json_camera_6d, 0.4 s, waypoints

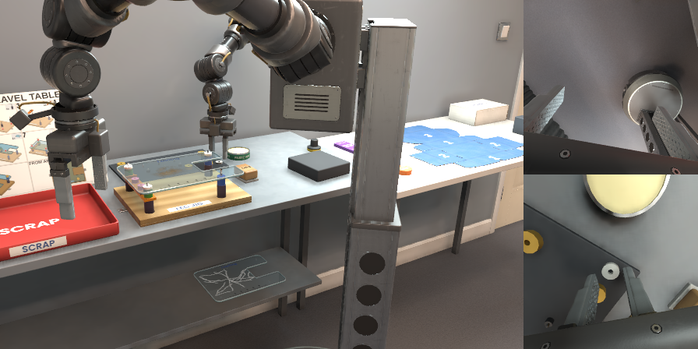R -142 -65 1723, -1 93 36, 97 9 -21, 31. L -292 36 863, -1 93 36, 15 -36 92, 110. Base. Camera 1453, 2 -93 -36
{"right": {"position": [-0.142, -0.065, 1.723], "rotation": [0.230, -0.346, 0.910, 0.973, 0.093, -0.210], "gripper": 0.031}, "left": {"position": [-0.292, 0.036, 0.863], "rotation": [-0.989, -0.066, 0.131, 0.146, -0.356, 0.923], "gripper": 0.110}, "base": [0.000, 0.000, 0.000]}

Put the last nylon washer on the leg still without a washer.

{"right": {"position": [-0.143, -0.051, 1.728], "rotation": [0.230, -0.346, 0.910, 0.973, 0.093, -0.210], "gripper": 0.031}, "left": {"position": [-0.292, 0.036, 0.863], "rotation": [-0.989, -0.066, 0.131, 0.146, -0.356, 0.923], "gripper": 0.110}, "base": [0.000, 0.000, 0.000]}
